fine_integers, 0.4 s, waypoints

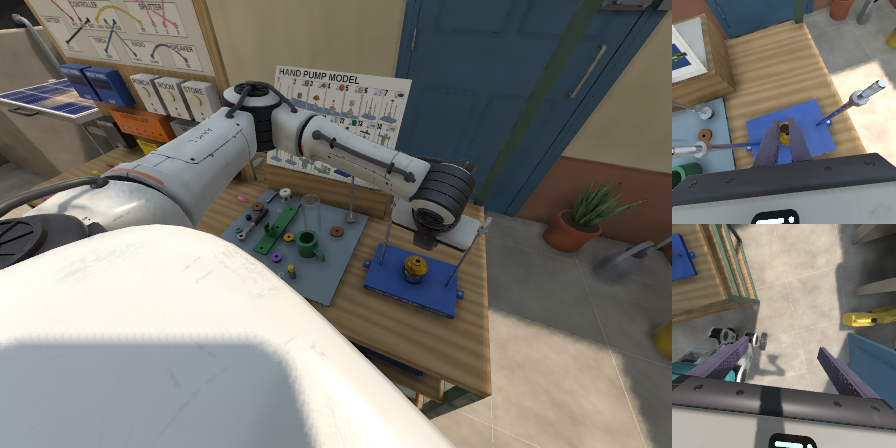R 337 -381 367, 0 0 -100, 0 -100 0, 128. L 517 157 145, 49 11 -86, 22 -98 0, 16. Base. Head 45 46. Camera 127 57 555, 50 49 -71, 70 -71 0
33689,-38146,36731,-31407,5,-7,12800,51675,15683,14456,-29579,-3208,-7985,1622,0,0,0,7804,7942

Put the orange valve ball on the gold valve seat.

33707,-38123,36753,-31407,8,-10,12800,51213,15284,10975,-29648,-3204,-7915,0,-20,5,-2,7798,7942
